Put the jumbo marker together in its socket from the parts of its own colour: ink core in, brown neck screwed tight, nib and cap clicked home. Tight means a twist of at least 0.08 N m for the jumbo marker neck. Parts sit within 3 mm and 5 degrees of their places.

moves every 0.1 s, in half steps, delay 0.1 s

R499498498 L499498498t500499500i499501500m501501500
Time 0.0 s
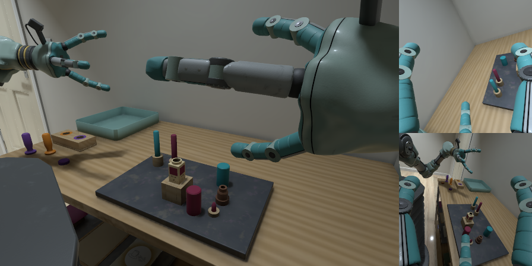C522 R508511307434507575574525563142t500418647i571541647m429541647e530568234 L435512402600507503503499400142t500582647i571459647m429459647e344563372

L504498495t500491500i492505500m508505500
L512502493t500488500i490506500m510506500
L529508487t500489500i490505500m510505500
R500498496 L548516482t500492500i490505500m510505500
L572526475t500494500i490505500m510505500
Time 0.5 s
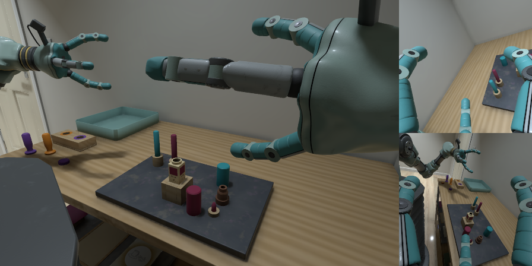C522 R508511307434507575574525563142t500418647i571541647m429541647e530568234 L437513401600507503503499400124t500570647i561465647m439465647e345563372

L592536470t500495500i491506500m509506500
L603542465497496514500t500495500i491506500m509506500
L605544464493490535500t500493500i490506500m510506500e530438573
L591538468490484548500t500492500i490506500m510506500
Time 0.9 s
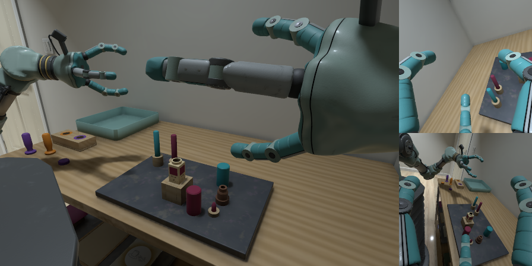C522 R508511307434507575574525563142t500418647i571541647m429541647e530568234 L451519397600509503504498400102t500563647i549472647m451472647e349565375

L565528477490482548500t500491500i490506500m510506500
L543520483489482544500t500492500i490506500m510506500
L532514487492484540500t500492500i490505500m510505500
L529514489492484540500t500491500i495503500m505503500e567418564
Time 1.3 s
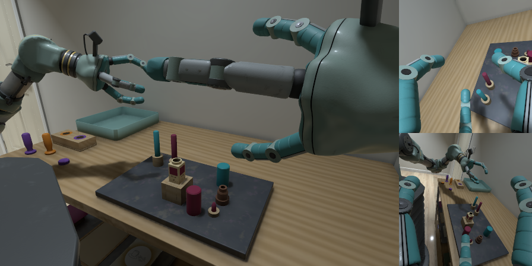C522 R508511307434507575574525563142t500418647i571541647m429541647e530568234 L465526393593535511513495401076t500552647i537479647m463479647e354547390

L530514491492484540500t500489500i496502500m504502500e591440557
L530516488491482543500i499501500m501501500
L532516487493482542500t500494498i490506497m510506497
L534516486494482544500t500498500i499500500m501500500
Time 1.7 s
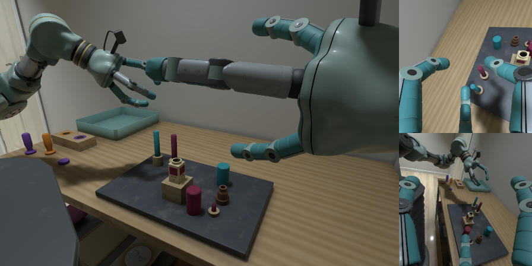C522 R508511307434507575574525563142t500418647i571541647m429541647e530568234 L470529392580557517525494403060t500540647i532482647m468482647e368535401

L542528484492478552500t500493499i493504498m507504498
L552540482489472563500t500498501i504498501m496498501
L553552479491470562500t500499500
L545558482495474553500e619434500
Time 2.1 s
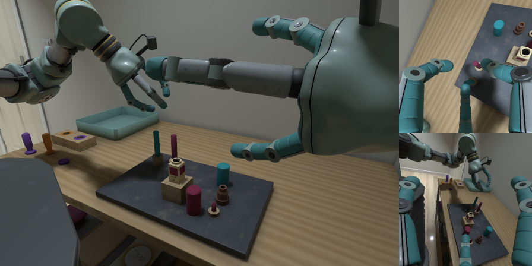C522 R508511307434507575574525563142t500418647i571541647m429541647e530568234 L476535390557579522538498408048t500535646i526485646m474485646e391524406

L526552489498482534500e566456497
R496496498 L510540494e527480498
L499522498
hold
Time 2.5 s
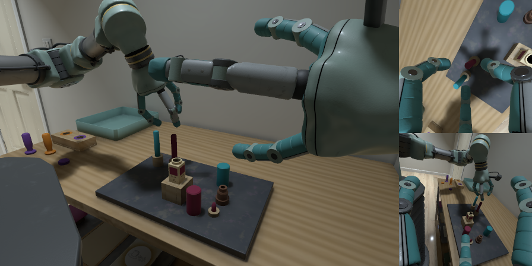C522 R508511307434507575574525563142t500418647i571541647m429541647e530567234 L482545388533591525549507413055t500536646i530483647m470483647e406515406

L497502499500500500500
hold
hold
hold
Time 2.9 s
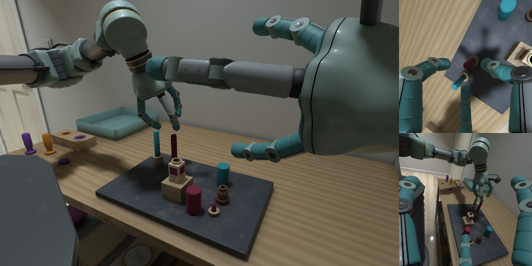C522 R508511307434507575574525563142t500418647i571541647m429541647e529567234 L482546388532591525549507413055t500536646i531483647m469483647e406516406

hold
L498496497
L498494497
hold
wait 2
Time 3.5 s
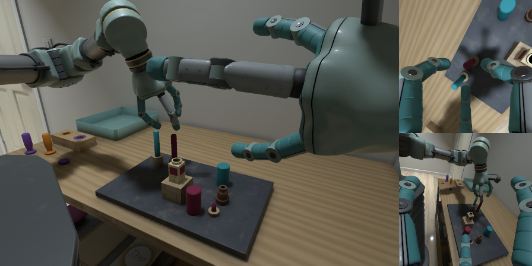C522 R508511307434507575574525563142t500418647i571541647m429541647e529567234 L482546388532591525549507413055t500536646i531483647m469483647e406515406

L499510503t500499500i498501500m502501500
L501522506t500495500i496502500m504502500e499508498
L504534510i496502500m504502500e493508500
L505540509t500495500i496502500m504502500e493506500
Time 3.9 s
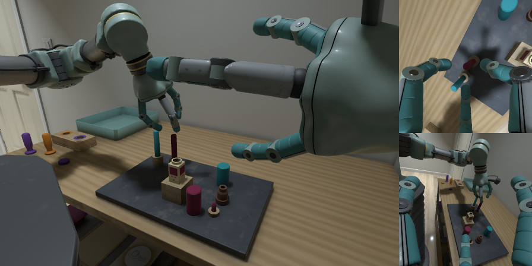C522 R508511307434507575574525563142t500418647i571541647m429541647e529567234 L482548388532591525549507413049t500533646i528484647m472484647e406516406

L504540507t500495500i496502500m504502500e495506499
L502542503t500496500i496502500m504502500e495512499
L498534501t500496500i496502500m504503500e495514499
L497524499t500496500i496503500m504503500e501514497
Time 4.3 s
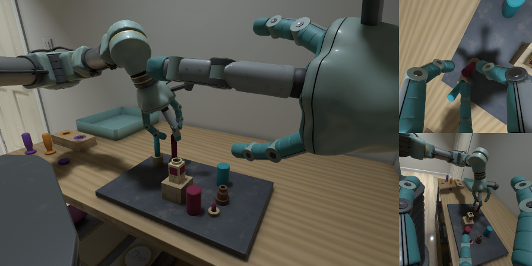C522 R508510307434507575574525563142t500418647i571541647m429541647e529567234 L483556390532591526549507413039t500527646i524486647m476486647e404517406

L499512498t500496500i496503500m504503500e503510498
Lt500496500i496503500m505502500e502506499
Lt500496500i495502500m505502500
Lt500496500i495502500m505502500
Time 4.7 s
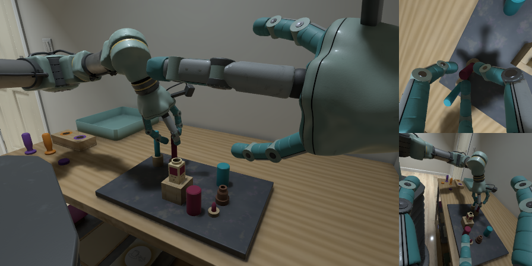C522 R508510307434507575574525563142t500418647i571541647m429541647e529567234 L483559390532591525549507413028t500522646i519489647m481489647e403519406

Lt500496500i495502500m504503500
Lt500496500i495503500m504503500
L497498499501500502500t500496500i495503500m505503500
Lt500496500i495503500m505503500
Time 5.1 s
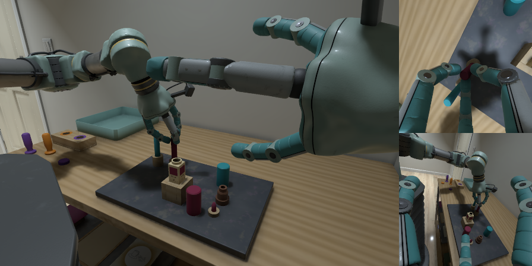C522 R508511307434507575574525563142t500418647i571541647m429541647e529567234 L483559390532591525549507413016t500517646i513492647m486492647e403519406

Lt500499500i498501499m502501499
Re507504507 L499496498t500496498i493504496m506503496
L499490498t500492496i488507493m511506493
L499478498t500489494i486508491m514508491
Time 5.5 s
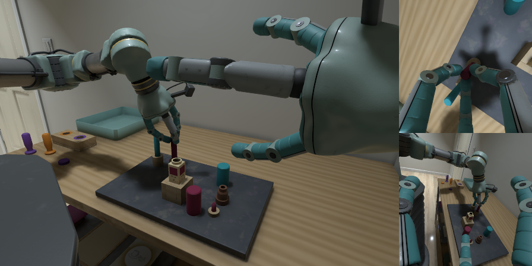C522 R508511307434507575574525563142t500418647i571541647m429541647e529567234 L483559390532591526549508413013t500516647i512493647m488493647e403518406

L499456498t500490495i487508492m513508492
L500440496
L502424487500500500500
L503414475498500501500
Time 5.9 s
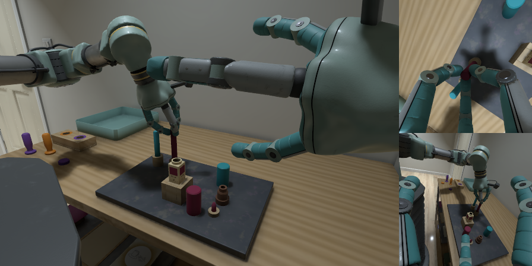C522 R508510307434507575574525563142t500418647i571541647m429541647e530568234 L483552390532591526549508413011t500515646i511493646m488494646e404515407

L506408452498500504500
L509406431496500505500
L515414409495500508500
L516424399495500508500e580422470
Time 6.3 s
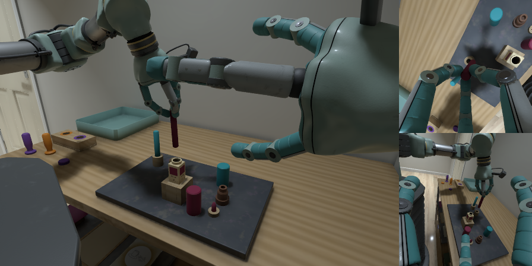C522 R508510307434507575574525563142t500418647i571541647m429541647e530568234 L484536381530592524549507413011t500515646i511493646m488494646e411504406

L515444397494500506500e580436465
L513464406496500505500e572458468
L510492424
L507514446
